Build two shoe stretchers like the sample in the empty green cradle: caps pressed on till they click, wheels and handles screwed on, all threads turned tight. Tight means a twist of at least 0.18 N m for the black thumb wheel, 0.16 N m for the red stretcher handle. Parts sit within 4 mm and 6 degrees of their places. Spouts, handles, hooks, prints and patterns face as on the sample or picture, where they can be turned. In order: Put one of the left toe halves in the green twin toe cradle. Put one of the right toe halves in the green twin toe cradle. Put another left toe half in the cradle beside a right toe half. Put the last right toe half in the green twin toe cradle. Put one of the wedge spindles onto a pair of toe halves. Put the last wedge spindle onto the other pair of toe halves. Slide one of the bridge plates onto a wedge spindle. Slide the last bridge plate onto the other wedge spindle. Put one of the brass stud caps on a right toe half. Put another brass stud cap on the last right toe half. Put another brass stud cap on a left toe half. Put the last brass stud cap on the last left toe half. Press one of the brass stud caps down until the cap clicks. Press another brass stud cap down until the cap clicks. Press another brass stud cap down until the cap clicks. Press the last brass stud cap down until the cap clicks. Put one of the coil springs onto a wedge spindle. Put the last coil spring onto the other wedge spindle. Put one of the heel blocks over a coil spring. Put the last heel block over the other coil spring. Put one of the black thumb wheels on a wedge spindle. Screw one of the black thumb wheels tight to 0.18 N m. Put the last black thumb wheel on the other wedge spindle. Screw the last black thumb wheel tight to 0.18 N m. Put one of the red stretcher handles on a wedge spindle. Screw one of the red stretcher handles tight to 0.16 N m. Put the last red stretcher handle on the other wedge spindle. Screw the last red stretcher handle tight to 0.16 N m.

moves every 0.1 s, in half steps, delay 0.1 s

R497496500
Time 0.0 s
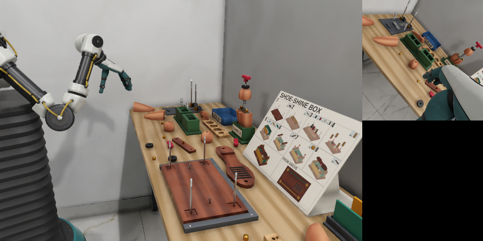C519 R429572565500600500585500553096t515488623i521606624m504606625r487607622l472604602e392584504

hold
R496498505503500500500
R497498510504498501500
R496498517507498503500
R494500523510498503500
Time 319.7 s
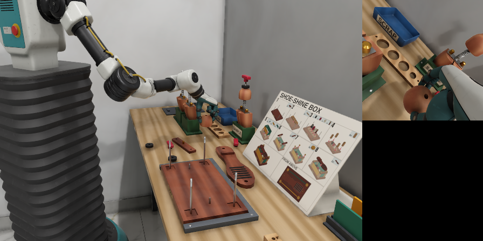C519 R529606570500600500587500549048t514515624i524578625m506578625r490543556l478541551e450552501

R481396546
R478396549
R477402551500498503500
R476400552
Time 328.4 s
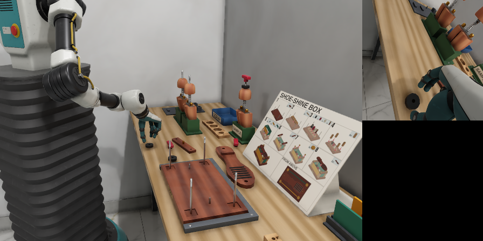C519 R466623550500600500551500586046t515516624i524577626m506578625r490540566l479539560e417544465

hold
hold
R502500504
hold
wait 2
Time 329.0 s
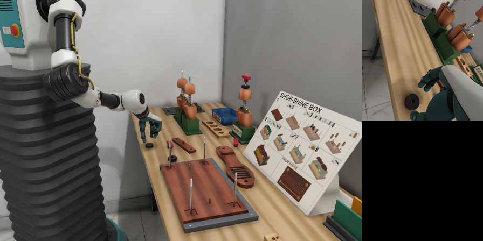C519 R466623551500600500551500586046t515516624i524577626m506578625r490540566l479539560e418544466

R499504504
R499514504
R498526503
R498532503500500497500
R498528503
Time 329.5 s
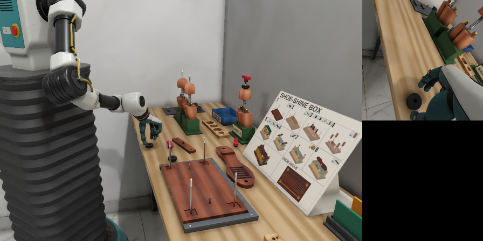C519 R466626551500600500551500586046t515516624i524577626m506578625r490540566l479539560e415546467

R500518503
R500508503
hold
hold
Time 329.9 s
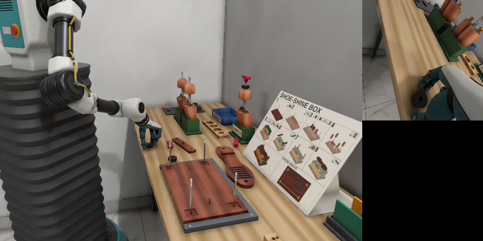C519 R466631551501600500551499586046t515516624i524577626m506578625r490540566l479539560e412550470

Rt500507500i500493500m500494500
Rt500512500i500488500m500488500
R499498502t500502500i500498500m500497500
Rt500507499i499496499m500497499r500500499l500500499
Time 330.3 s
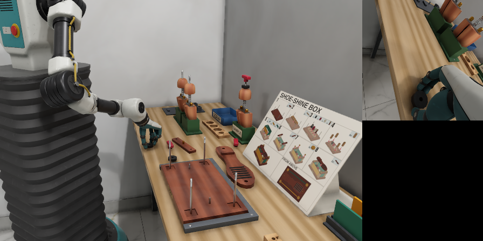C519 R466631551501600500551499586031t515524625i524569626m506570626r490540566l479539560e412550470

Rt501514497i499494498m500495498r500500497l501500497
Rt502523494i499488497m499489497
R500496503r500500497l501501497
R500488503i499489497r500500497l501500497
